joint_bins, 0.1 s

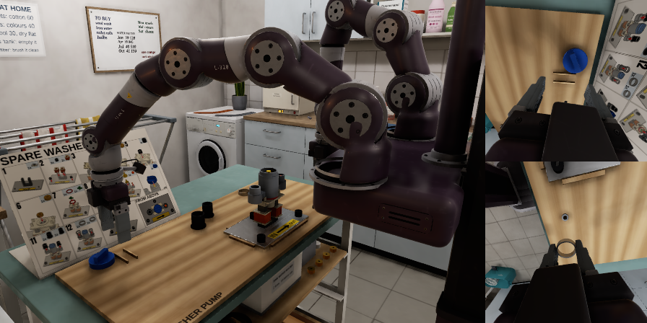R joints 11 22 35 122 5 2 -107, 309 -237 101, -1 0 -100, 100 0 -1, 37. L joints 20 56 25 52 0 48 63, 546 361 89, -1 -1 -100, 99 -12 -1, 78. Torso joints 827. Base. Camera -159 744 482, 61 -74 -29, -77 -63 -1

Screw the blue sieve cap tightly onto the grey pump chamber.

128 128 128 128 128 128 128 65 131 141 120 116 127 135 144 213 128 128 128 128
